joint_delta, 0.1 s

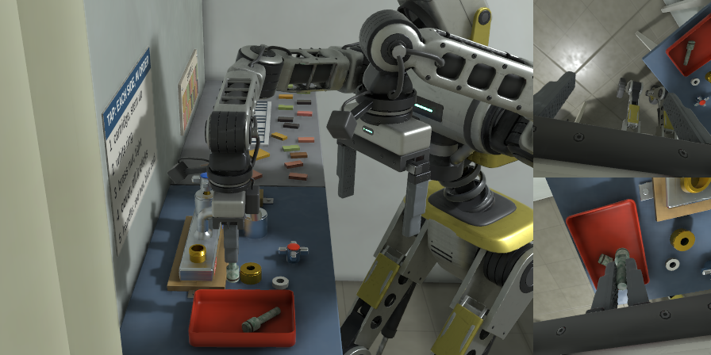R joints 101 -2 -101 52 -74 89 -92, 532 25 130, 0 0 -100, -57 -82 1, 11. L joints 127 43 -104 73 113 -109 30, 478 293 316, 0 0 -100, 0 -100 0, 110. Torso joints 335. Base. Camera 1023 858 728, -50 -75 -43, -83 56 0

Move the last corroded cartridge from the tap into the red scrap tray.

R474496490501486473505489 L500500500501500500500500 B500500500
